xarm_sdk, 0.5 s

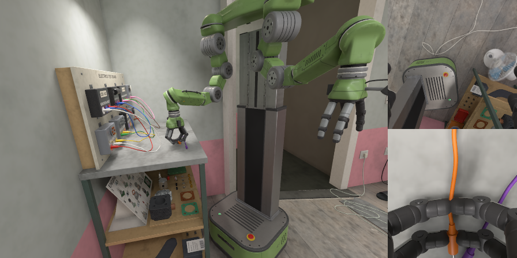R 408 -171 864, 0 0 -100, -99 11 0, 0, tips 18 -7 130, 18 4 130, -18 10 129, -18 -11 129. L 240 479 1019, 0 -1 -100, 99 -14 0, 126, tips 18 74 147, 18 -74 147, -18 -74 147, -18 74 147. Base. Camera 876 598 1199, -58 -76 -28, -78 62 -7
right.set_servo_cartesian([408.0, -170.6, 864.0, 180.0, 0.1, -96.1])
right.set_gripper_position(0)
right.move_thumb(17.9, -6.9, 130.2)
right.move_index(18.4, 4.5, 130.4)
right.move_middle(-18.4, 10.3, 128.9)
right.move_ring(-18.4, -10.7, 129.1)
left.set_servo_cartesian([240.4, 478.7, 1019.1, -180.0, 0.3, 81.8])
left.set_gripper_position(850)
left.move_thumb(18.4, 74.0, 146.6)
left.move_index(18.4, -74.0, 146.5)
left.move_middle(-18.4, -74.1, 146.5)
left.move_ring(-18.4, 74.1, 146.5)
base.move(0.0, 0.0, 0.0)

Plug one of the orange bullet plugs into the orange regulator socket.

right.set_servo_cartesian([422.5, -210.6, 919.3, 179.4, 4.9, -118.0])
right.move_thumb(18.3, 11.6, 115.1)
right.move_index(18.4, -22.8, 106.2)
right.move_middle(-18.4, -15.1, 109.4)
right.move_ring(-18.4, 15.8, 109.4)
left.set_servo_cartesian([240.0, 478.9, 1019.1, -179.9, 0.3, 81.8])
